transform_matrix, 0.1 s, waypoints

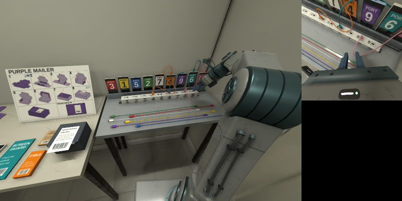R 547 -154 135, 40 35 -85, 65 -76 -1, 22. Head -2 38. Camera 10 147 464, 79 -3 -61, -3 -100 0
matrix: 0.649 0.650 0.395 0.547 0.546 -0.760 0.353 -0.154 0.530 -0.014 -0.848 0.135; gripper: 0.022
head: -0.033 0.661

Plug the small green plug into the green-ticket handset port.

matrix: 0.799 0.396 0.452 0.517 0.341 -0.918 0.202 -0.148 0.495 -0.007 -0.869 0.130
head: -0.037 0.652
